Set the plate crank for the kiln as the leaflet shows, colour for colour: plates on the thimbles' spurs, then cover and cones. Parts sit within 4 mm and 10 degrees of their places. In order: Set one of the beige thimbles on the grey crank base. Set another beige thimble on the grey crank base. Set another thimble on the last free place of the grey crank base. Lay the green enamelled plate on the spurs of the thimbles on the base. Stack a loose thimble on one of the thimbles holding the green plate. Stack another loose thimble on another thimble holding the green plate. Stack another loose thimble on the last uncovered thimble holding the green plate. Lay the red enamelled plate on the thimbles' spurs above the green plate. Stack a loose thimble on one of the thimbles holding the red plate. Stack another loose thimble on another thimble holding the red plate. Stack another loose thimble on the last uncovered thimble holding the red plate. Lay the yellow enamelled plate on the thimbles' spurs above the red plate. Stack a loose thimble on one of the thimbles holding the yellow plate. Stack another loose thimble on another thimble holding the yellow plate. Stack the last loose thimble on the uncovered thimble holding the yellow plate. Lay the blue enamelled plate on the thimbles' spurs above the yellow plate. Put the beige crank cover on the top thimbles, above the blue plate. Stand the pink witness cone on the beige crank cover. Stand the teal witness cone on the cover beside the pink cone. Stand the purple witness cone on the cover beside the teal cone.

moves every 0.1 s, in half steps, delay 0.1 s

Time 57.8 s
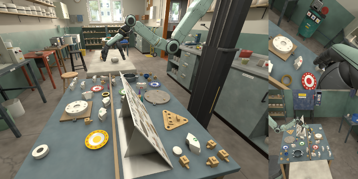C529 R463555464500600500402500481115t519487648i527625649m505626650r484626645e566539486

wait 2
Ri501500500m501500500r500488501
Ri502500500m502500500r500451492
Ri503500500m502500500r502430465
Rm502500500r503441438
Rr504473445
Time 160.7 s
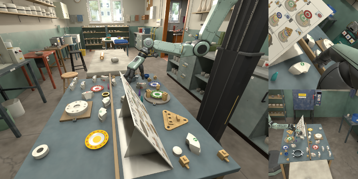C529 R498590448499600500421499438115t520487648i530626649m508625650r487548580e604537459

B554501514
B556501512
B555501512
B551501512
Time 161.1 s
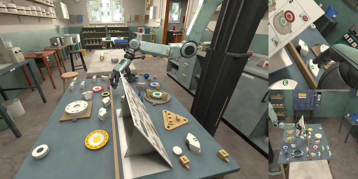C529 R476590436500600500424500435115t520487648i530626649m508625650r487548580e581537452

B546500510
B538500508
B528500508
B518500506
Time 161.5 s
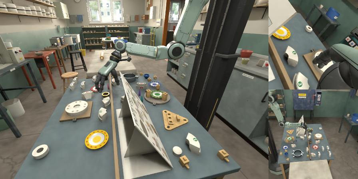C529 R456591425500600500426500433115t520487648i530626649m508625650r487548580e561537445

hold
hold
hold
hold
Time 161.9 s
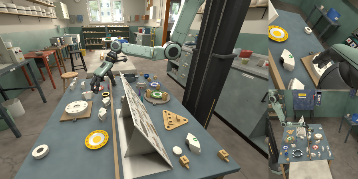C529 R452590422500600500427500432115t520487648i530626649m508625650r487548580e557537443

hold
hold
R488504516500510500500
R478508537500522500500
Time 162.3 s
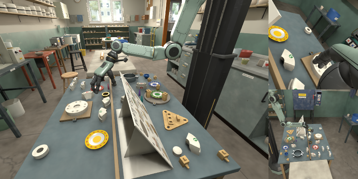C529 R452590422500600500427500432115t520487648i530626649m508625650r487548580e557537443

R466514558500536500500
R454518574499546502500
R447522582500552503500
R445524585502554501500
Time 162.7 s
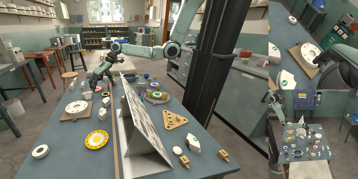C529 R445593434500600499412500453115t520487648i530626649m508625650r487548580e555537444

R446522586502554501500
R446522589503554503500
R445520590503556503500
R444520592503554503500
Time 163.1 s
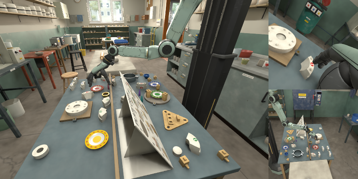C529 R433599454500600500400500493115t520487648i530626649m508625650r487548580e548535447

R445522590503552503500
R448520584502550501500
R461514566502538501500
R475508544502526501500
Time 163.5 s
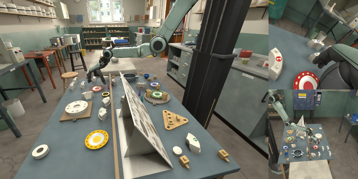C529 R421603474499600500406499533115t520487648i530626649m508625650r487548580e534529451

R489504522502514501500
hold
hold
hold
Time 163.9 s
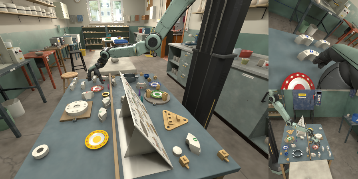C529 R418605480499600500410499544115t520487648i530626649m508625650r487548580e529525453

hold
R499522502
R500546503
R502556501503500500500
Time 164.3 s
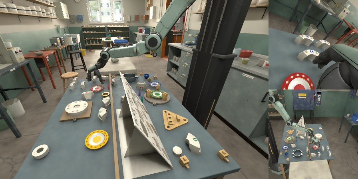C529 R418606480499600500410499544115t520487648i530626649m508625650r487548580e528525453

R500558500
R500550500
R500538500
R500522500
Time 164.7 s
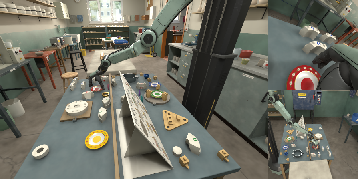C529 R418619480499600501410498544115t520487648i530626649m508625650r487548580e521520455

R500508500
hold
R503504500498500499500
hold
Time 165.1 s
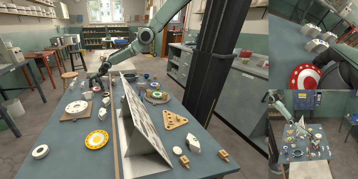C529 R418621480498600502410497544115t519487647i530626649m508625650r487548580e518517455

Rm501501500
Rt500508501i500497501m500496500
Rt500509501i500495501m500495500
Rt500509501m500494500
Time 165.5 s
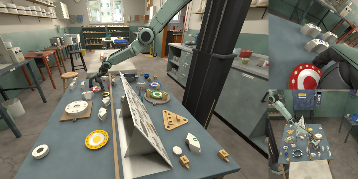C529 R418621480498600502410498544115t519488648i530625649m508626649r487548580e518518455

Rt500502501i500496500m500494501
Ri500496500m500494501
Ri500498500m500494501
Ri500502500m500494500
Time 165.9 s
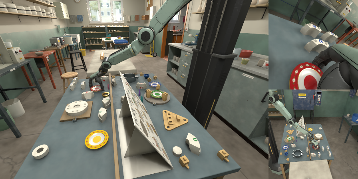C529 R417621480498600501410498544110t519491648i530619650m508621650r487548580e518517455

R504506498
Rm500494500
Rt500506502i500497501m500497501
Rt501515503i500492501m500494501r500500497
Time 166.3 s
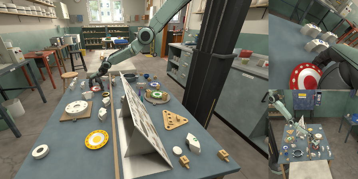C529 R417621480498600501410498544109t519491648i530621650m508618649r487548580e518517455

Rt501524503i500489502m500490501r500500496
Rt501525503i500490501m500488500
Ri499490502r500500496
hold
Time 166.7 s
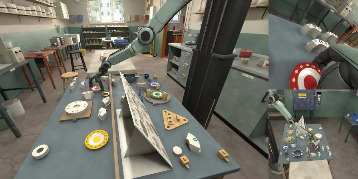C529 R418621480498600501410498544105t519494649i531618650m508618650r487548576e518517455

Rr500500497
Rr500501497
R503496500
R503480500r500501497
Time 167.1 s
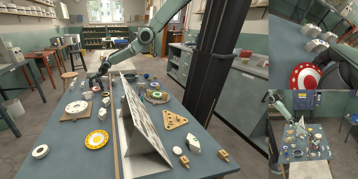C529 R417621480499600501410498544104t519494649i531618651m508617649r487549572e518517455

R500462500
R508452499500498500500t501522502i499489501r500501497
R518448497500496500500
R522450496500494500500
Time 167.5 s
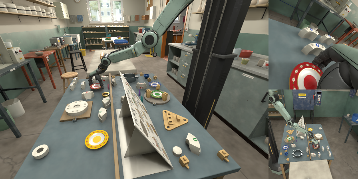C529 R418614480499600501410498543104t520495649i531618650m508617649r487550569e526523454

R529454494500490500500i499489502r500502499
R545462491501484498500
R560468489500480497500
R574472488498476499500
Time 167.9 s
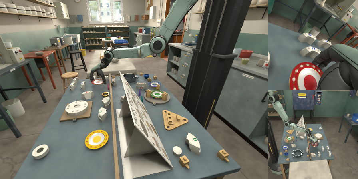C529 R426604479499600502407498536104t520495649i531618650m508617649r487552567e539531452

R593480485498470499500
R609486481500464497500
R616490479501460498500
R619490479500458500500
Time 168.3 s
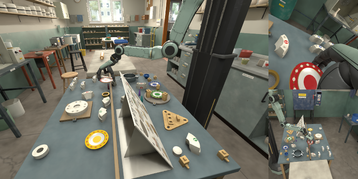C529 R446599475499600502401499514104t520495649i531618650m508617649r487552567e559538449

R622490479498454499500t499521503
R620490478497452497500
R619492479496452499500
R619492479496452499500
